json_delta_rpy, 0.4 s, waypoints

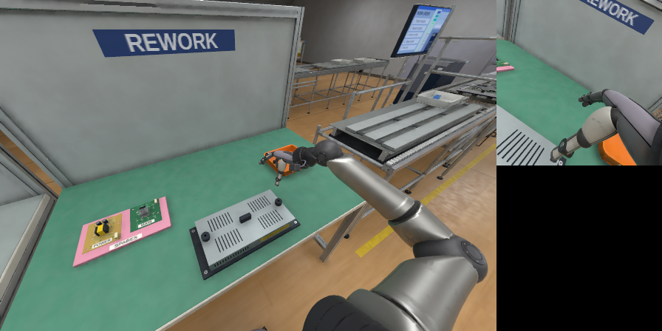R 470 -308 954, 20 39 -90, 98 -1 21, 81, tips 13 -11 103, 20 89 104, 5 90 105, -9 34 56. Base. Camera 126 -43 1335, 68 -36 -63, -47 -88 0

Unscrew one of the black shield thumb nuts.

{"arm": {"position": {"x": 0.0, "y": 0.0, "z": -28.5}, "thumb": {"thumb_x": -0.1, "thumb_y": 0.3, "thumb_z": 0.1}, "ring": {"ring_x": 0.0, "ring_y": 0.0, "ring_z": -0.1}}, "base": {"forward": -0.1, "left": 0.1, "turn_left": 0.0}}
